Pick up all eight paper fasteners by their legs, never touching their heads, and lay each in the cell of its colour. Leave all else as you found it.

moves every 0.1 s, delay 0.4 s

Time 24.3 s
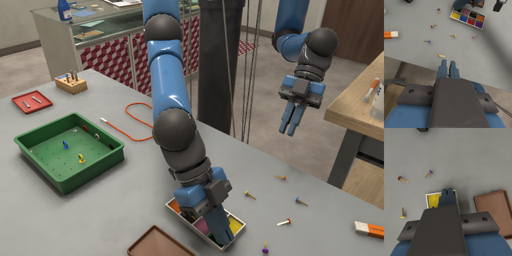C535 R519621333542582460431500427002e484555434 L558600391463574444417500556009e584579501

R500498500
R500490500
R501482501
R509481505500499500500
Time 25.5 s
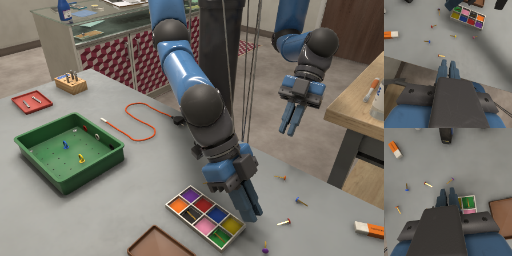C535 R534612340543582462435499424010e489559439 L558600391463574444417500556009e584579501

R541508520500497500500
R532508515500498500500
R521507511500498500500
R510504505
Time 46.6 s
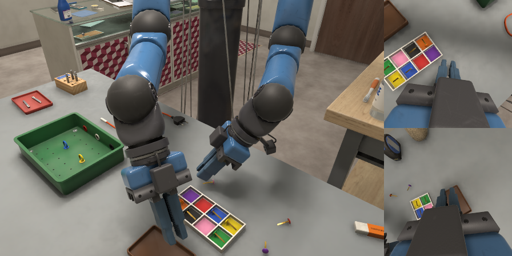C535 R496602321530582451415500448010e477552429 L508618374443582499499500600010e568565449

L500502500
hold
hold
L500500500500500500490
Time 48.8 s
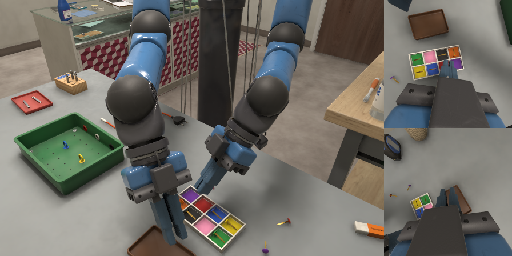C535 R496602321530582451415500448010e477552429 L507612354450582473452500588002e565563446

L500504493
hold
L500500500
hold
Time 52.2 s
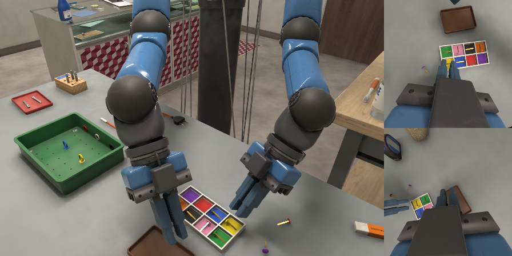C535 R496602321530582451415500448010e477552429 L527612343448582475456500590010e572556436

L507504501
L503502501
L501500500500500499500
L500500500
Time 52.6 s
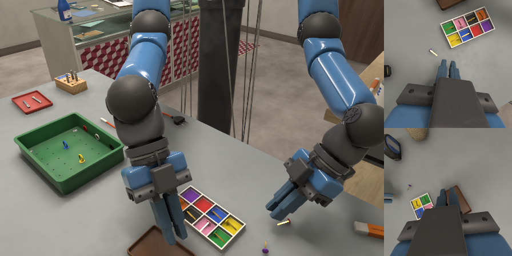C535 R496602321530582451415500448010e477552430 L544616345444582488479500598010e581552430

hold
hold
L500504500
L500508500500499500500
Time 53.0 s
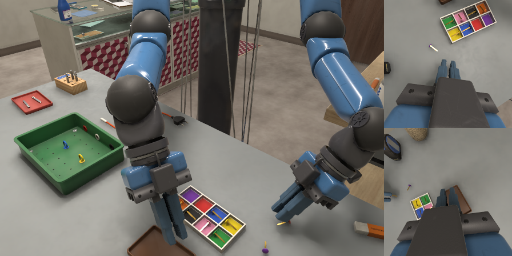C535 R496602321530582451415500448010e477552429 L546617345444582489481500598010e581552430

L500510500500498500500
L500510500
L500507500
L500504499
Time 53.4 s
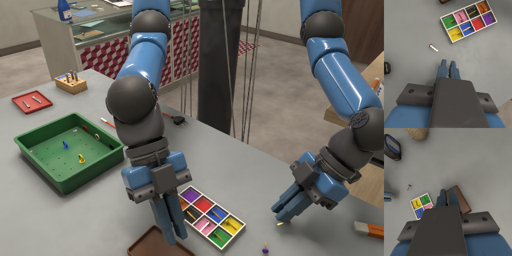C535 R496602321530582451415500448010e477552429 L546618345444582489481500598010e581551429

hold
hold
hold
L500500501500500500490
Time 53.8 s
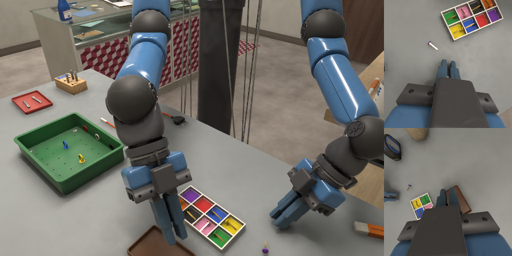C535 R496602321530582451415500448010e477552429 L546622345444582488479500598010e581550428

hold
hold
hold
hold
hold
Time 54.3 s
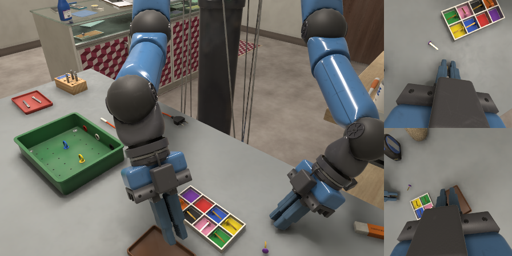C535 R496602321530582451415500448010e477552429 L546622345444582488479500598010e581550428

L500499500
L500491500
L499483500500499500500
L491480502500496500500
L481481505500491500500
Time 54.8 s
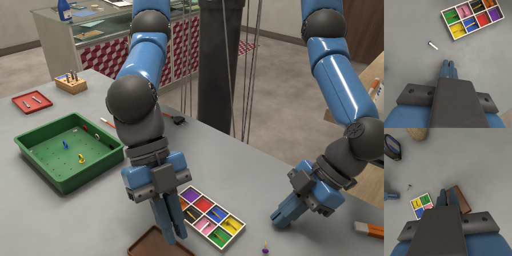C535 R496602321530582451415500448010e477552429 L546622345444582488479500598002e581550428

L468485507500485500500
L458490509500481501500
L454496509500479501500
L454500510500479500500
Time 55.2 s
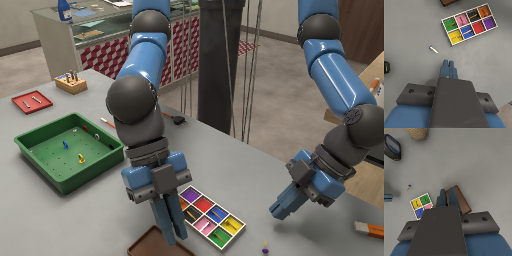C535 R496602321530582451415500448010e477552429 L543616345445582485474500597002e580553432

L455503510500480500500
L457505510499481500500
L467506507499486501500
L479508506500492501500
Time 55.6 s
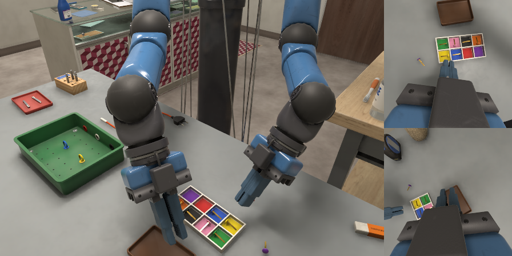C535 R496602321530582451415500448010e477552429 L525612349451582470447500585002e573562443

L489506503
L496503501
hold
hold
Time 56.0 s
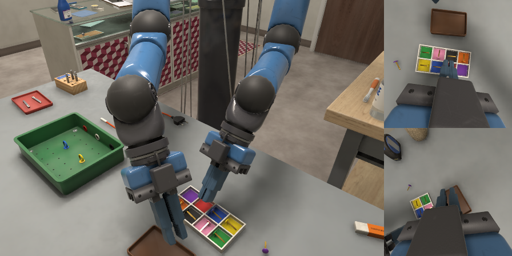C535 R496602321530582451415500448010e477552429 L508615353460582459428500570002e564565450

hold
L499503501
L499507500
L500509500
L500509500
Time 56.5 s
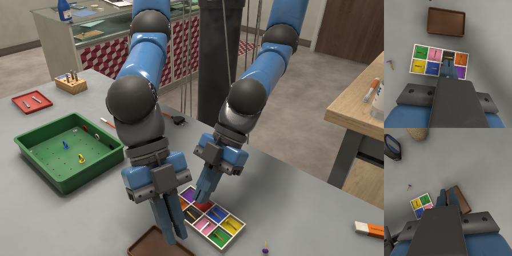C535 R496602321530582451415500448010e477552429 L507616353460582458427500569002e563565450

L500507500
L500504501
L500502501
hold
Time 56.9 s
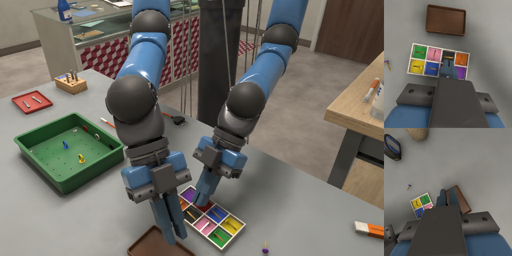C535 R496602321530582451415500448010e477552429 L506619353460582458428500569002e563565450

hold
hold
L500499500500500500510
L500499500500500500508
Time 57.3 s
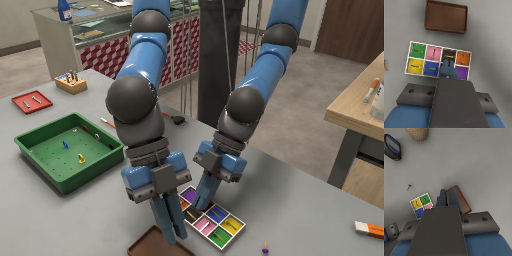C535 R496602321530582451415500448010e477552429 L506621353460582458427500569002e563564450

hold
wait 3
L500495500
L500486500
L504481498499498500500
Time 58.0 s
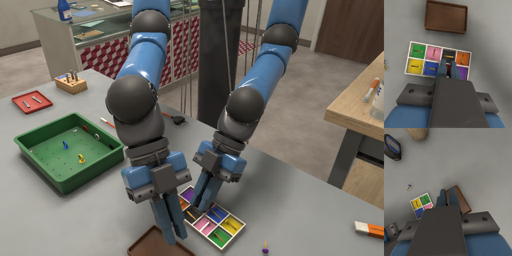C535 R496602321530582451415500448010e477552429 L506621353460582458428500569012e563564450

L510482494498494501500
L520485487497490503500
L529489479495485504500
L535495475493482504500
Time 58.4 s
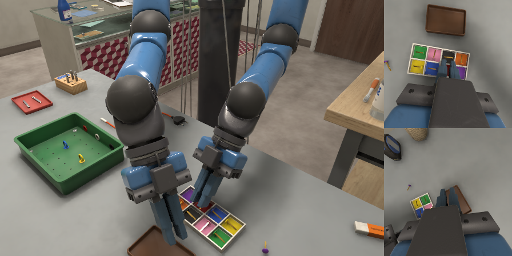C535 R496602321530582451415500448010e477552429 L506617353460582458427500569010e563565450

L537501475493481504500
L537504475493482504500
L536507475492483503500
L530508479494486502500
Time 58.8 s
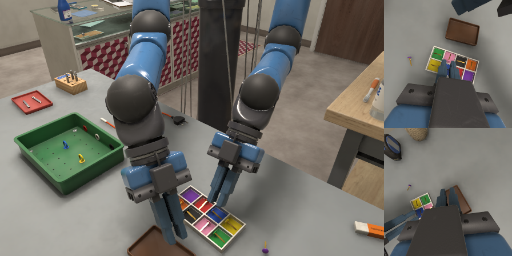C535 R496602321530582451415500448010e477552429 L516611346466577446416500554010e566566451

L521508486496491501500
L512506492498495500500
L506504497
L502501499
